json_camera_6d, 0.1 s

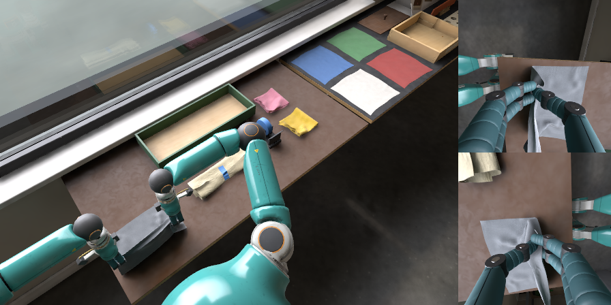R -189 229 1092, 3 62 78, 53 66 -54, 0, tips 0 -4 143, 12 2 144, -12 6 146. L -360 342 1010, 5 62 79, -62 -60 51, 0, tips 0 6 143, 12 -6 145, -12 -7 146. Base. Camera 1119, -2 -60 -80
{"right": {"position": [-0.189, 0.229, 1.092], "rotation": [0.850, -0.430, 0.305, 0.526, 0.656, -0.541], "gripper": 0.000, "thumb": [0.000, -0.004, 0.143], "index": [0.012, 0.002, 0.144], "middle": [-0.012, 0.006, 0.146]}, "left": {"position": [-0.360, 0.342, 1.010], "rotation": [-0.783, 0.510, -0.356, -0.620, -0.599, 0.507], "gripper": 0.000, "thumb": [0.000, 0.006, 0.143], "index": [0.012, -0.006, 0.145], "middle": [-0.012, -0.007, 0.146]}, "base": [0.000, 0.000, 0.000]}

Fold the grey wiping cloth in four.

{"right": {"position": [-0.201, 0.223, 1.107], "rotation": [0.841, -0.437, 0.320, 0.540, 0.637, -0.549], "gripper": 0.000, "thumb": [0.000, 0.004, 0.139], "index": [0.012, -0.002, 0.142], "middle": [-0.012, -0.001, 0.142]}, "left": {"position": [-0.373, 0.337, 1.024], "rotation": [-0.783, 0.512, -0.354, -0.619, -0.587, 0.522], "gripper": 0.000, "thumb": [0.000, -0.002, 0.140], "index": [0.012, 0.000, 0.142], "middle": [-0.012, 0.001, 0.143]}, "base": [0.000, 0.000, 0.000]}
